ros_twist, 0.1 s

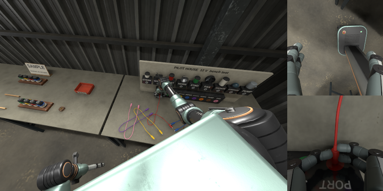R 548 -416 34, 9 -5 -99, 51 86 0, 6, tips 0 -12 129, 12 10 131, -12 12 131. L 231 249 131, 0 -1 -100, -9 -100 1, 126, tips 0 75 145, 12 -74 147, -12 -74 147. Base. Head -26 53. Camera 117 -31 799, 54 -26 -80, -44 -90 0

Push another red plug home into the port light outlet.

right_twist: {linear: {x: 0.020, y: -0.015, z: 0.014}, angular: {x: -0.07, y: -0.08, z: 0.00}}
right_gripper: {position: 0.000}
right_thumb: {thumb_x: 0.000, thumb_y: 0.011, thumb_z: -0.005}
right_index: {index_x: 0.000, index_y: -0.009, index_z: -0.007}
right_middle: {middle_x: 0.000, middle_y: -0.019, middle_z: -0.014}
left_twist: {linear: {x: -0.003, y: 0.003, z: 0.000}, angular: {x: 0.00, y: 0.00, z: 0.00}}
left_gripper: {position: 0.126}
left_thumb: {thumb_x: 0.000, thumb_y: 0.000, thumb_z: 0.000}
left_index: {index_x: 0.000, index_y: 0.000, index_z: 0.000}
left_middle: {middle_x: 0.000, middle_y: 0.000, middle_z: 0.000}
cmd_vel: {linear: {x: 0.000, y: 0.000}, angular: {z: 0.00}}
head: {pan: 0.00, tilt: 0.00}
